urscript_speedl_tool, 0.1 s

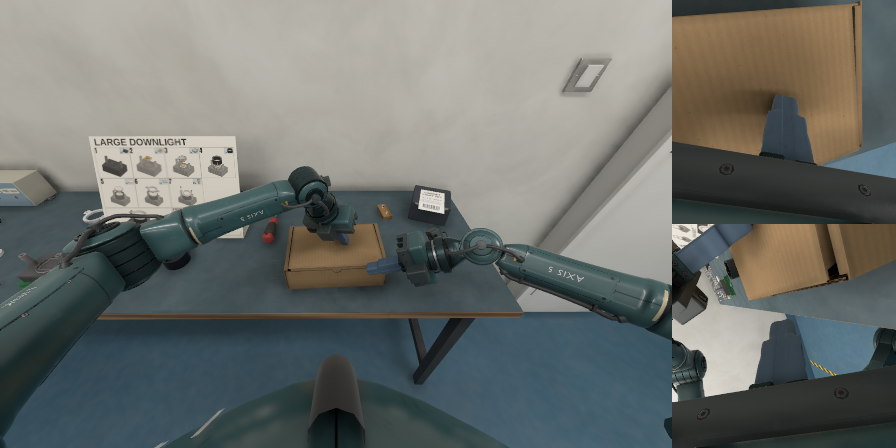R 81 412 322, -85 50 17, 49 87 -10, 0. L 21 427 425, 35 90 24, 91 -27 -32, 0. Base. Head 0 41. Camera 1323, 0 66 75, 100 0 0

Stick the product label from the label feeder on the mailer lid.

speedl(in_tool([-0.040, -0.031, -0.201, 0.00, 0.00, 0.00]), a=5) # right
rq_move(254) # right
speedl(in_tool([-0.017, -0.013, 0.022, -0.04, 0.09, -0.02]), a=5) # left
rq_move(254) # left
set_base([0.000, 0.000, 0.00])
set_head([0.00, 0.00])
